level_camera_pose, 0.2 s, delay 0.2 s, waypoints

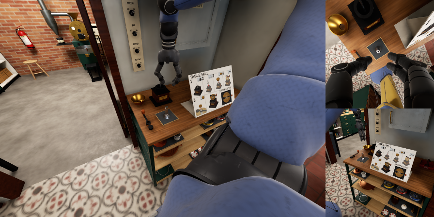R 32 297 599, 3 100 8, 99 -2 -14, 40, tips 0 -32 176, 15 30 178, -15 30 178. Base. Head -46 40. Camera 577, 0 64 76, 100 0 0
R508574400503600508599498486040t500500500i500500500m500500500 B500500500 E500500

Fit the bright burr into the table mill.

R504599396501600507599499487040t500501500i500501500m500499500
